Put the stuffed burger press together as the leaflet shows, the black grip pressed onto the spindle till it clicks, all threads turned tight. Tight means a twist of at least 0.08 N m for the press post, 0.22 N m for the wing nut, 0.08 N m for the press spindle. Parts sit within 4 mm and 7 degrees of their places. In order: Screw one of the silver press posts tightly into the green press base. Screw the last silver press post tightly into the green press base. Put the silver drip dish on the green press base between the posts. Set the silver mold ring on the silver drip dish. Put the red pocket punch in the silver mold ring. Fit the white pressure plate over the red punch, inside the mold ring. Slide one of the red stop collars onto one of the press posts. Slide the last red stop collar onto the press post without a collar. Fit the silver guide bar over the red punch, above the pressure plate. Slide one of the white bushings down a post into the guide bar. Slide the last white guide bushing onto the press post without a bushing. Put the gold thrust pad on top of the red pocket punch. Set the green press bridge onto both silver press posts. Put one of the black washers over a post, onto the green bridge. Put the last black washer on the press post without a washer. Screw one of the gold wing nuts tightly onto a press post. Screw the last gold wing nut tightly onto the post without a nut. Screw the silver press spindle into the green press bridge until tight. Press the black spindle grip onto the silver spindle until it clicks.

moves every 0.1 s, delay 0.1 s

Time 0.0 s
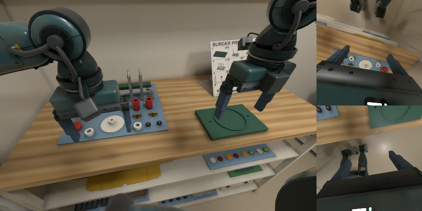C540 R553558314500600501597499525110e617501274 L468566302500600500403500474110e398525279 E486539

hold
B500499495
B502497483
B504493468
B505490453
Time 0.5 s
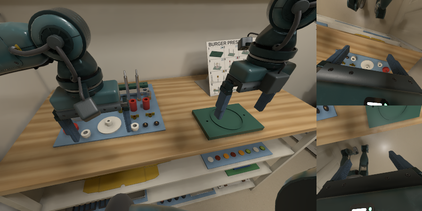C540 R553558314501600501597499525110e616501275 L468566302500600500403500474110e397525277 E486539

B505487442
B506486435
B506485432
B506486434
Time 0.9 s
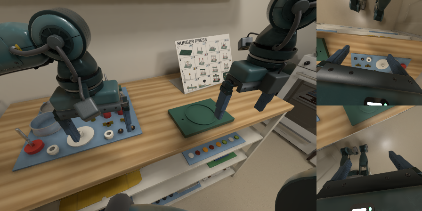C540 R553558314500600501597499525110e615501276 L468566302500600500403500474110e396525275 E486539

B506487439
B505489448
B503492462
B502496478
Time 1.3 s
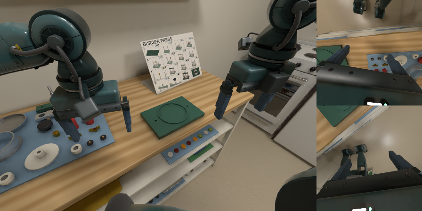C540 R553558314500600501597500525110e615501275 L468566302500600500403500474110e396525277 E486539

B501498490
B502498489
B504497475
B507494459
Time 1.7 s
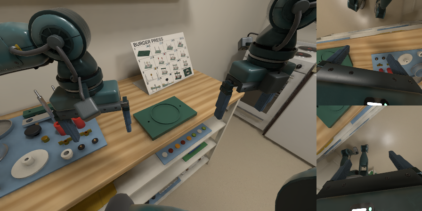C540 R553558314501600501597499525110e617501275 L468566302500600500403500474110e398525278 E486539

B510491446
B511489437
B512489432
B512489433
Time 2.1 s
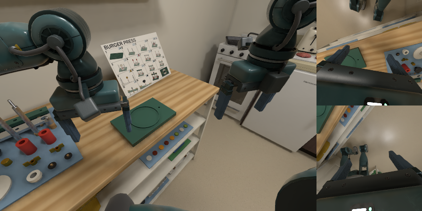C540 R553558314500600501597499525110e615501276 L468566302500600500403500474110e396525275 E486539

B511490437
B509492445
B507494458
B504496472
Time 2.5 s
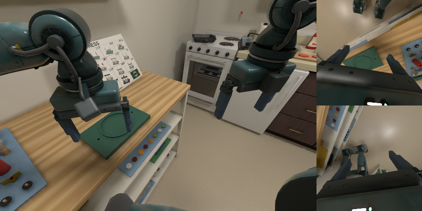C540 R553558314500600501597500525110e616501275 L468566302500600500403500474110e396525276 E486539

B502498487
B502499491
B505498480
B508497463
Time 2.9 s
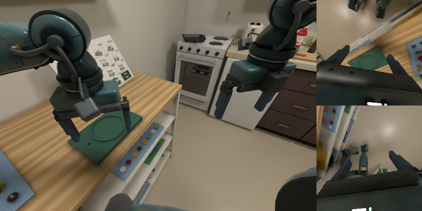C540 R553558314500600501597499525110e617501275 L468566302500600500403500474110e398525278 E486539

B512496449
B514495439
B515495433
B515495433
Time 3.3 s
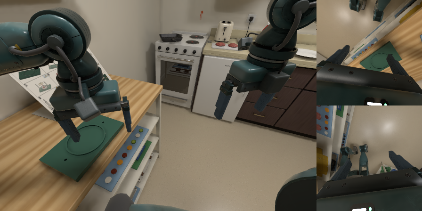C540 R553558314500600501597499525110e615501276 L468566302500600500403500474110e396525275 E486539

B515495436
B513495442
B510496453
B507498468
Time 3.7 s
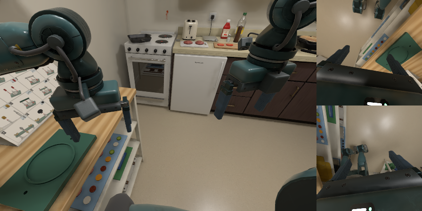C540 R553558314500600501597500525110e616501275 L468566302500600500403500474110e397525276 E486539

B504499484
hold
hold
hold
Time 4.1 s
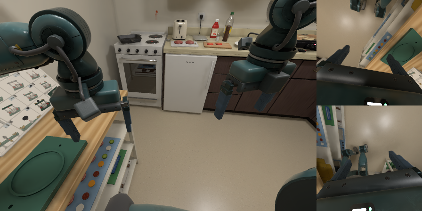C540 R553558314500600501597499525110e617501274 L468566302500600500403500474110e398525279 E486539

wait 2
R500499500 L500499500
R500494500e500494500 L500494500e500494500
R500487500e500487500 L500488500e500487500
R500484500e500484500 L500484500e500484500
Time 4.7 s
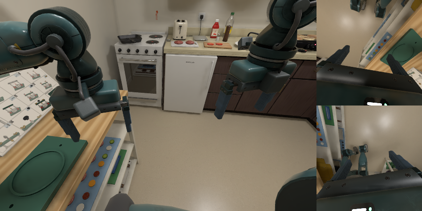C540 R553558314500600501597499525110e617501274 L468565302500600500403500474110e398525279 E486539

R500488500e500487500 L500488500e500487500
R500494500e500493500 L500494500
R500499500
hold
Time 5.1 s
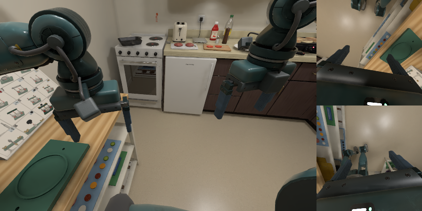C540 R553558314500600501597499525110e617501274 L468566302500600500403500474110e398525279 E486539

hold
hold
hold
L498500501500498500500
L495501501499494499500
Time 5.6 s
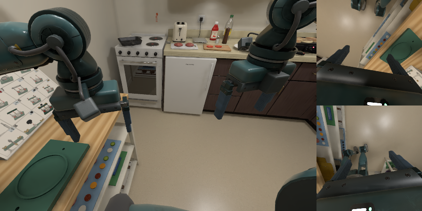C540 R553558314500600501597499525110e617501274 L467566302500600500403500474110e398525279 E486539

L492503502499490498500
L488504502499486497500
L485504502498482496500
L481505503497477496500e482512486
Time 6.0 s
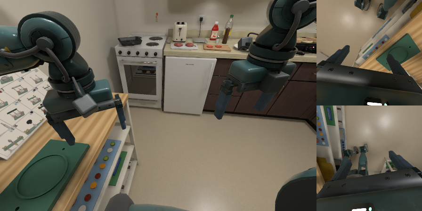C540 R553558314500600501597499525110e617501274 L463567302504600498410503457110e394526276 E486539

L478507503497474496500e480513483
L474508502496470495500e479513479
L471510500495466495500e477515475
L468511499494464496500
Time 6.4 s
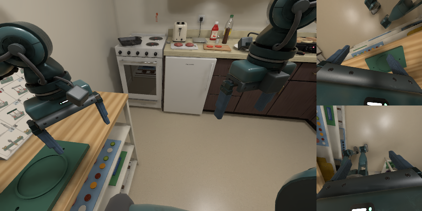C540 R553558314500600501597499525110e617501274 L453570303513599496436505423110e385531268 E486539

L465513497493461496500
L463514494492458495500
L460515492491455496500
L458516489490453497500e481514456
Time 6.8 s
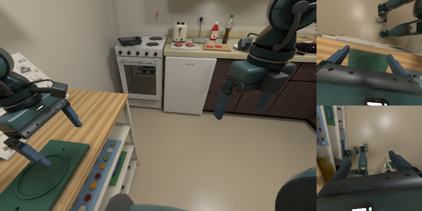C540 R553558314500600501597499525110e617501274 L437576301522597496493497400110e375537253 E486539

L457517485489451497500e484512452
L455517481488450497500e488508447
L455516477488449498500e492505446
L455515473487447499500
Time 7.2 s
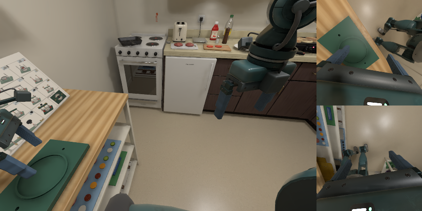C540 R553558314500600501597499525110e617501274 L418583294530595499563479425110e368542232 E486539

L456515469486447499500
L456514465486447499500
L458511463487448500500
L461509460487448501500
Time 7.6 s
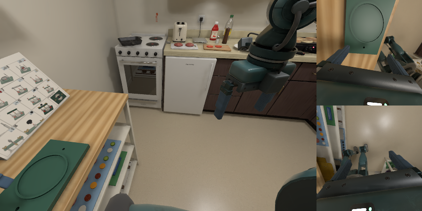C540 R553558314500600501597499525110e617501274 L398590280531595504595469500110e368541207 E486539

L463507458487449502500
L465504456487450502500e519483456
L468501455488452502500e522477460
L472499456489454503500
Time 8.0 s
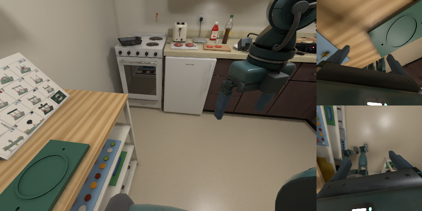C540 R553558314500600501597499525110e617501274 L382593261525597507566478572110e375536185 E486539

L475497457490457504500
L477494458491459504500
L481493460493462504500
L484492463494465505500
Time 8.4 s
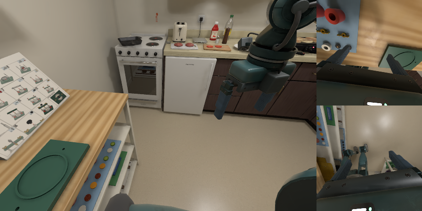C540 R553558314500600501597499525110e617501274 L372590242515599506508492599110e386526170 E486539

L487491466494468505500e524478485
L489491470495472504500
L491491474496476504500
L493491477497479504500
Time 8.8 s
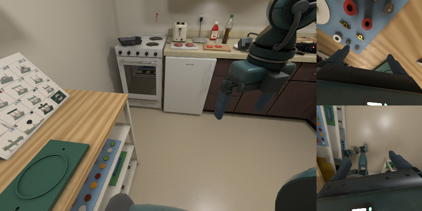C540 R553558314500600501597499525110e617501274 L366587227506600504462499593110e397517162 E486539

L494492481497483503500
L496494486498487502500
L497496491499491502500
L499498495499495501500
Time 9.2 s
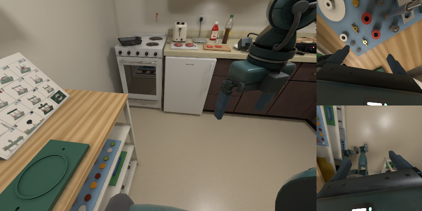C540 R553558314500600501597499525110e617501274 L364584220501600501441500581110e404513159 E486539

hold
hold
hold
E506500
E524500
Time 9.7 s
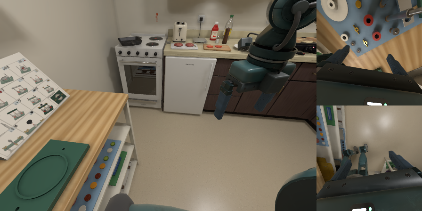C540 R553558314500600501597499525110e617501274 L364583219501600500439500579110e405512159 E486539

E552500
E583500
E612500
E634500
